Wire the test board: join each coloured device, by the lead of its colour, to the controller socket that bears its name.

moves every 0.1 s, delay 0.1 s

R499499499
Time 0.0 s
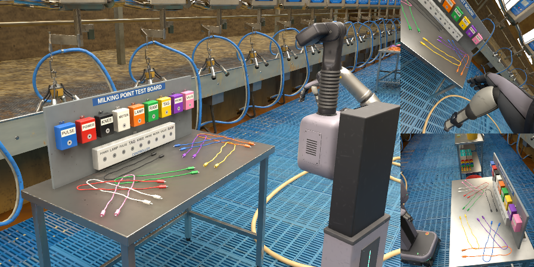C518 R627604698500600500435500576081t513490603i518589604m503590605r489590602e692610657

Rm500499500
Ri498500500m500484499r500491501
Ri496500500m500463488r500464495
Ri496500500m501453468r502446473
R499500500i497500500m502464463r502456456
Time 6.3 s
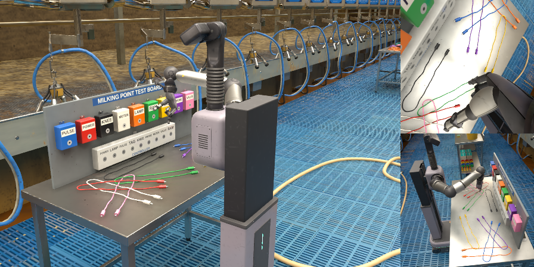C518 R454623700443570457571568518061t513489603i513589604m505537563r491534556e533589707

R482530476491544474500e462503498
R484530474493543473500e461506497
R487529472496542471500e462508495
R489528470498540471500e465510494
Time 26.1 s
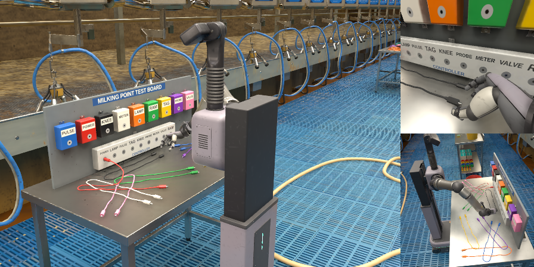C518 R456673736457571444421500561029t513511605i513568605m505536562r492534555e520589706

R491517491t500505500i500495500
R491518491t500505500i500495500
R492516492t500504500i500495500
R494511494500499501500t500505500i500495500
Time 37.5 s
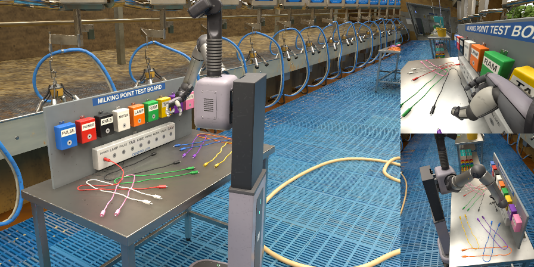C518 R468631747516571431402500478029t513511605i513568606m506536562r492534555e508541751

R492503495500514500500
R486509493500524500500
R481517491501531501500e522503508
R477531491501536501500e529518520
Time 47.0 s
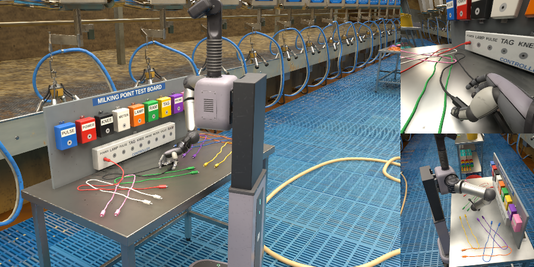C518 R461681689487571431402500519032t513510604i512571605m505537562r492534555e491593760

R500498500t499505500i500495500
R501490505t500512499i501488499m500500498r500500499
R502481511t501521497i502481497m500500497r500500497e519481511
R504477516t500497500i500502500m500500501r500500501e525475514
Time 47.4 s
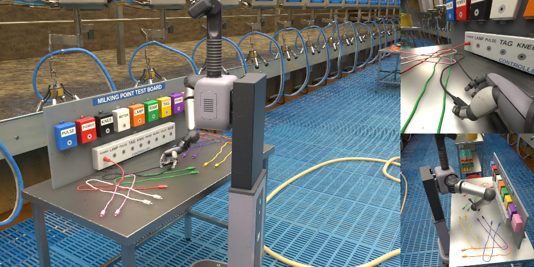C518 R462678691487571431402500519015t513520603i513559604m505537560r492534554e493589762

R504479517m500500502r500500501
R503487511m500500502r500500502
hold
hold
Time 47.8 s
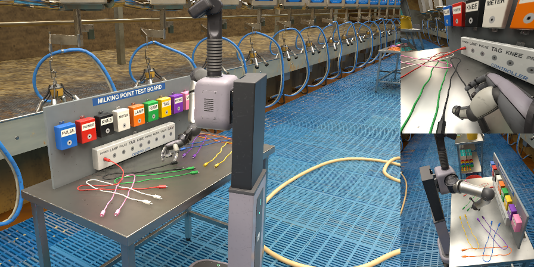C518 R463673696487571431402500519028t512511604i513567605m505537562r492534556e500583765

hold
hold
R494497505500505498500
R487493511499511495500
R478489518498519491500
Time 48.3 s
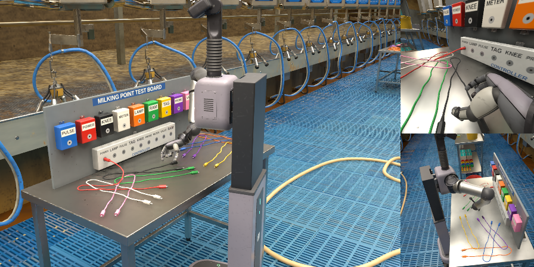C518 R462672697485571431403501522029t513511604i513567605m505537562r492534556e500582765

R472486523497525488500
R468485525496531487500
R468484526495535487500
R472486523494537489500
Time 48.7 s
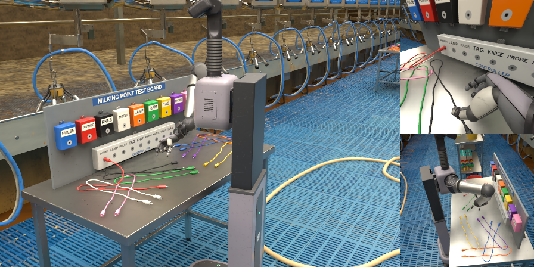C518 R451668706474571435416516551029t513511604i513567605m505537562r492534556e498573763

R478487519494539491500
R484490514495540493500
R490492510497541495500
R496495504498541496500
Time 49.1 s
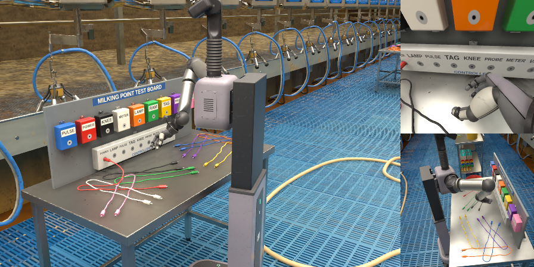C518 R443663713452570447451529582029t513511604i513567605m505537562r492534556e492570759

R500497500500541497500
R505499496502541498500
R508500492503541498500
R511501490504541497500
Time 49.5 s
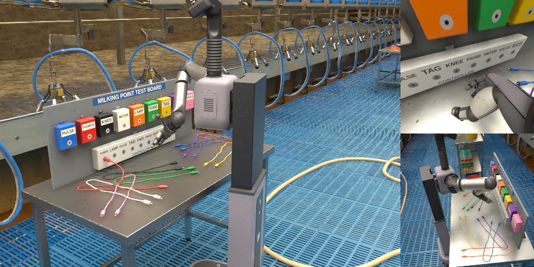C518 R442662714435572477499530595029t513511604i513567605m505537562r492534556e480577753

R512501488505541497500
R513501487505540496500e469524469
R512501487504540495500e470511465
R511502487503541495500
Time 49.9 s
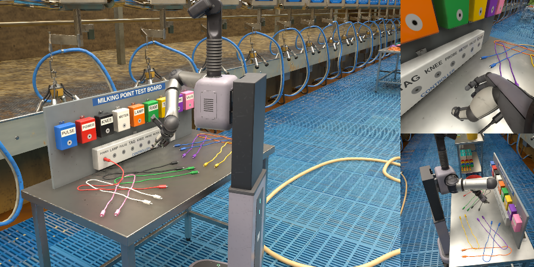C518 R446663712435575514547524585029t513511604i513567605m505537562r492534556e469585742

R511502488502541495500
R511502489502541494500
R510501490501541494500e484489475
R509502490500541494500
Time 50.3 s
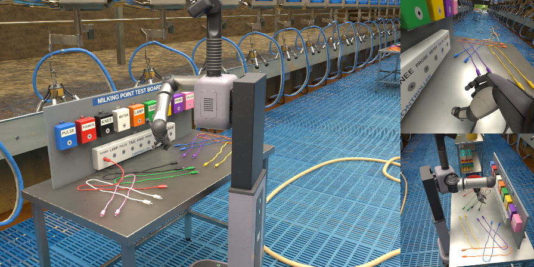C518 R451664709456578545584518551029t513511604i513567605m505537562r492534556e464589734

R508501490500541495500
R510502490498541494500
R510502492497541495500
R509502493497541495500
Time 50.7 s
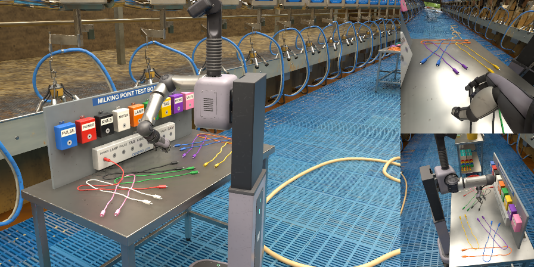C518 R456665705494581559599511496029t513511604i513567605m505537562r492534556e463589733

R509503493497541495500
R509504494496541496500
R510506495496540497500
R511509497496538498500
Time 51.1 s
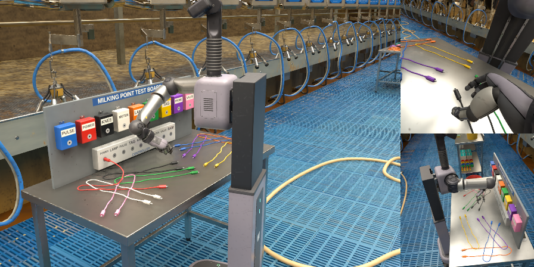C518 R459666703523582552588505453029t513511604i513567605m505537562r492534556e468593739

R511512498496533498500
R509515500497525499500
R507516502498516500500
R505512501499508500500
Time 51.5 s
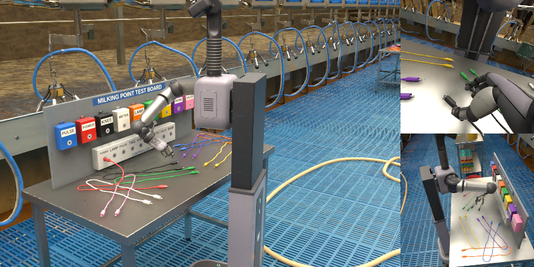C518 R463671702542584535564501423029t513511604i513567605m505537562r492534556e474597746

hold
hold
hold
R502504503500504500500t500505500i500496500
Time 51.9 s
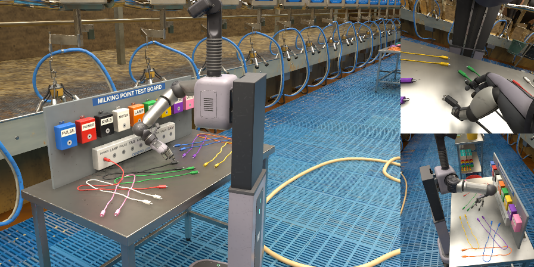C518 R464673703543584533560500420029t513511604i513567605m505537562r492534556e475598747

R504510506500508500500i500495500e511508509
R507516508500510500500t500505500
R508518508500509500500t500504500i500496500
R507516507500506500500t500504500i500496500
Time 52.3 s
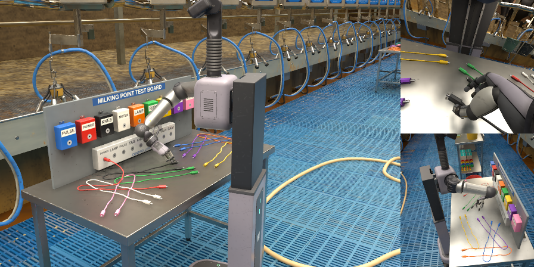C518 R467679706547584528551500414020t513517604i513562605m505537562r492534556e478601749

R506512504i500496500
Rt500503500i500496500
R502503500t500504500i500496500
Ri500496500
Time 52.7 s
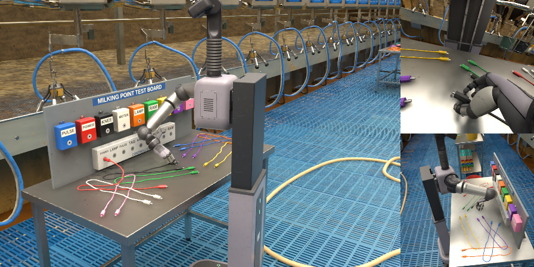C518 R468681706547584527549500413016t513519604i513558605m505537562r492534556e480602750

Rt499504500i500496500
Rt499504500i500496500
Rt499504500i500496500
Rt499505500i500496500
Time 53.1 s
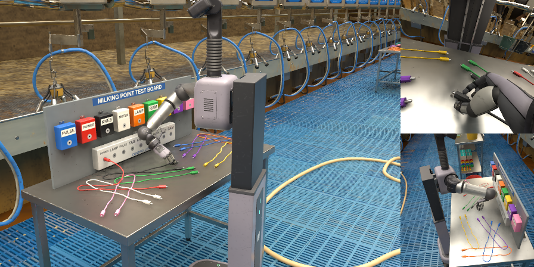C518 R468681706547584527549500413010t514523605i513555605m505537562r492534556e480602750

R501500500i500495500
R500498500t498505500i500495500
R500493500t498505500i500495500
R500486499t499501500i500497500
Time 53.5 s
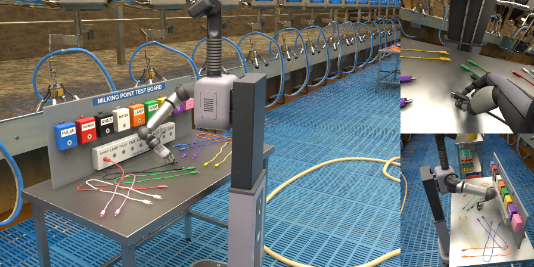C518 R468680707547584527549500413005t512526605i513551606m505537562r492534556e480602750

R500480499t501509497i501490496m500500499r500500499
R500477499t503518493i504481492m500500497r500500497
R501478499t504525489i505476488
R501485498m500500497
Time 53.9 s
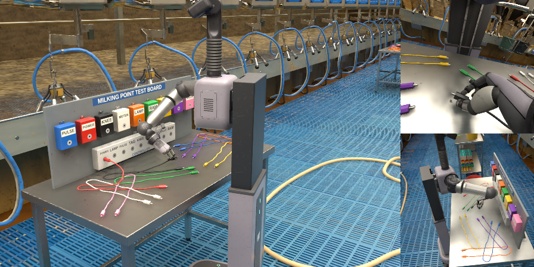C518 R468673707547584527550500413002t512528604i519549605m505537560r492534553e481598753

Rt504524490i499476488m500500497r500500498
Rt506524490i503476488r500500498
R499499499m500500497r500500498
hold
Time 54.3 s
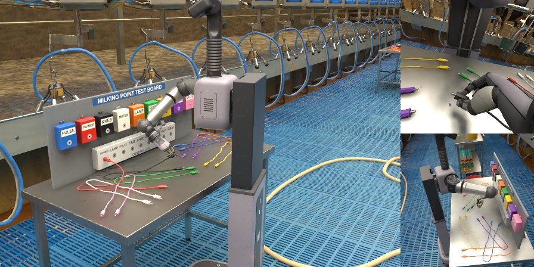C518 R468671706547584527549500413003t513528604i514549605m505537556r492534551e481597753

Rm500500498r500500498
Ri504477489m500500498
hold
R500496499500498500500t503525489m500501498r500501498
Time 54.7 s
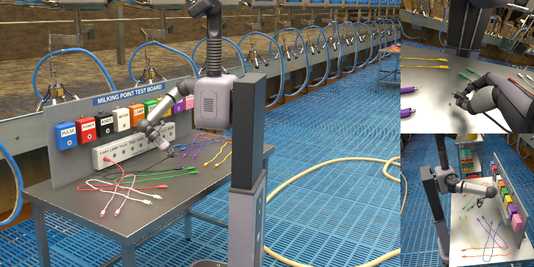C518 R468671706547584527550500413003t514528604i514549605m505537554r492534549e481597753

R499488499501493500500
R496482500502485501500
R491481501503475501500
R487483503504466501500i504476488r500501499
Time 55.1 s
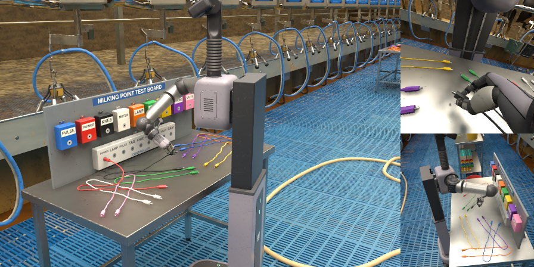C518 R466666707541584536563502422003t514528604i514549605m505538553r492535548e478593751

R483487504504460502500
R482490505504458503500
R482493506504457504500e480492476
R482495507504456504500
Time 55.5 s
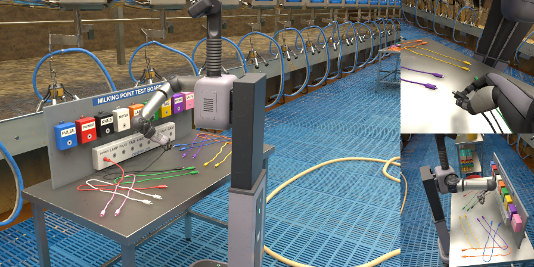C518 R458663710511582556595508470003t514528604i514549605m505538553r492536547e469589742

R482497507503456504500e486486481
R482499508502457505500e488478482
R482501509501457505500e491477485
R481501510501457505500e496480492
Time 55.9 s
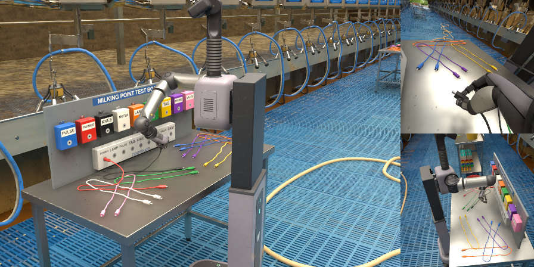C518 R451662713479581555598513517003t514528604i514549605m505538553r492536547e464583735

R480503511500457505500
R477504514499459505500
R472505519499462504500
R469505521499469503500
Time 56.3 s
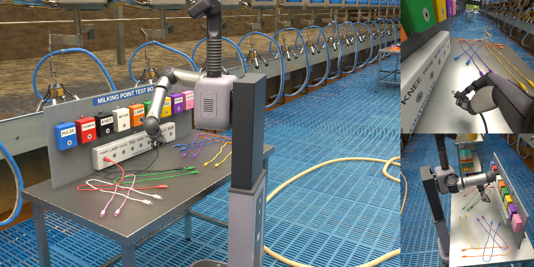C518 R440664719448579534572519567003t514528604i514549605m505538553r492536547e465577736

R472505520499479502500
R478503515499489501500
R488501509500496501500
hold
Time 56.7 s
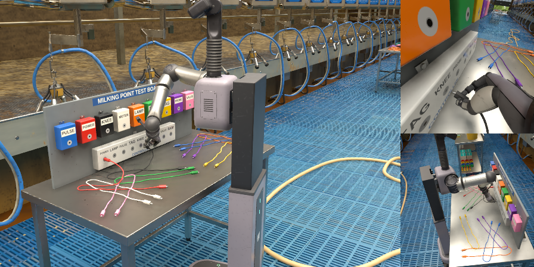C518 R433666724443578525562521576003t514528604i514549605m505538553r492536547e467575738

hold
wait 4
R501500498
hold
hold
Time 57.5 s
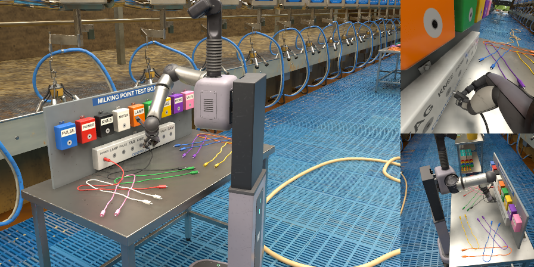C518 R433666724443578525562521576003t514528604i514549605m505538553r492536547e467575738

hold
R499502500500498500500
R497505502500497500500
R496505503
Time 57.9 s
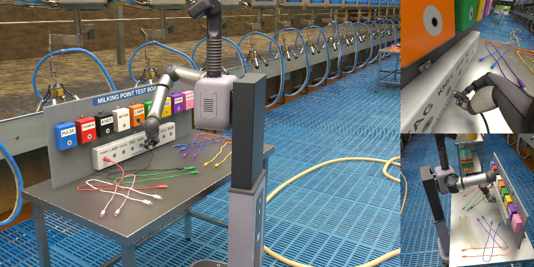C518 R432666724442578524560521577003t514528604i514549605m505538553r492536547e467576738

R495502503
R495499503
R496497502
R497496502
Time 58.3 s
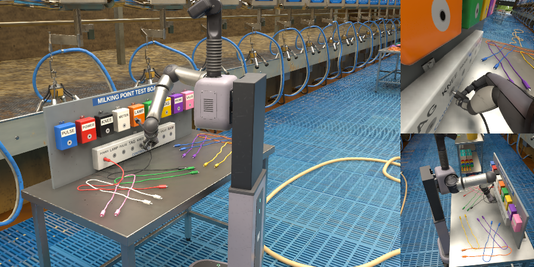C518 R431667725442578524560521578003t514528604i514549605m505538553r492536547e467576738

R497495502
R497496502
R497497501
hold
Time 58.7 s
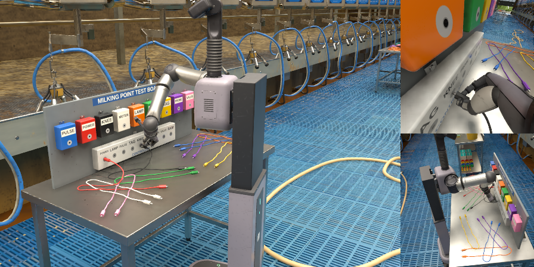C518 R431666726442578524560521577003t513528604i514549605m505538553r492536547e468575739

hold
R495497502t505527488i505473486
R494496503t505527487i505473485
R491496504
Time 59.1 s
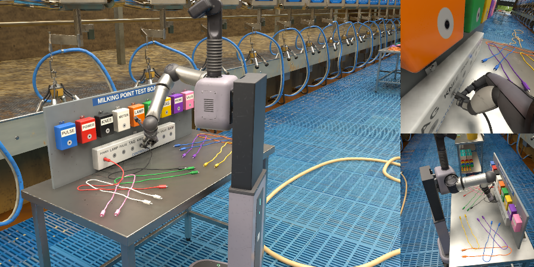C518 R430666726443578524560521577003t513528604i513549605m505538553r492536547e468575739

R490497504t506527487
R489498503
R489498503
hold
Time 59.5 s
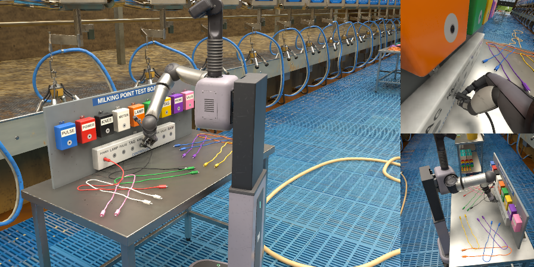C518 R429665726443579524560520577002t512530603i513551605m505538553r492536547e468575739

R492499503
R495499502
R498500501t508525488i506471485
R498500501
hold
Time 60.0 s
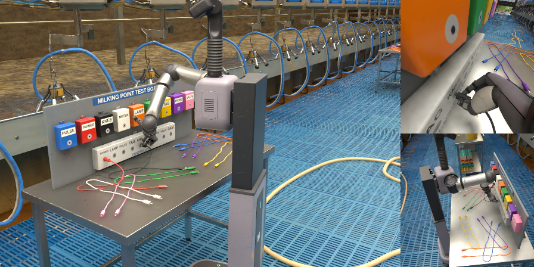C518 R430665726443578524560521577002t512530604i513550605m505538553r492536547e468575739

hold
hold
R496500502
R493499503
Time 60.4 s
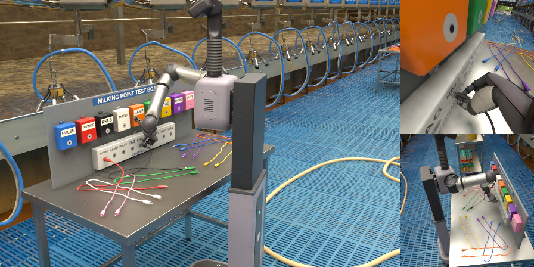C518 R430665726443578524560521578002t512529604i513550605m505538553r492536547e468575739

R491499504
R490498505
R490498505
R490499505
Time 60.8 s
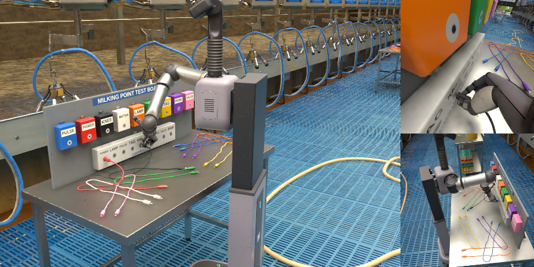C518 R429665726443579523560520577002t511530603i513551606m505538553r492536547e468575739

Rt505526488
R494500503
R496500501
R497500500
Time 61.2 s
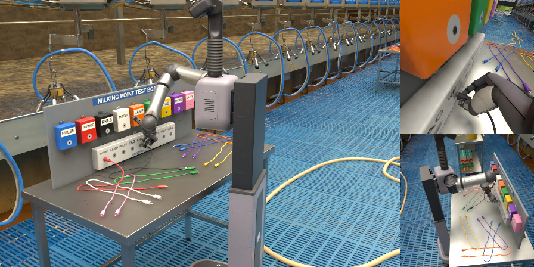C518 R429665727443578524560521577002t509530603i513551606m505538553r492536547e468575739

hold
hold
R498499499t505520492i504477490
R500499498t501507498i501492498
R500499497t500499500i500501500
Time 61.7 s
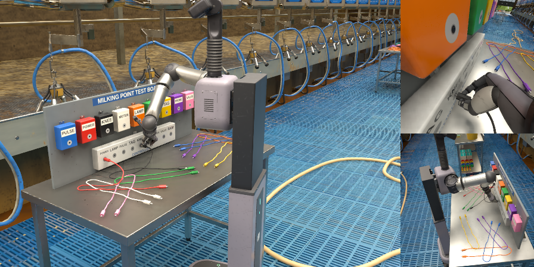C518 R429665726442578524560521577002t510530603i514551606m505538553r492536547e468575739

R502499497t499498500i499502500
R506500495500499500500t500497500i500503500
R511501493500498500500t500497500
R513501492500497500500i500502500
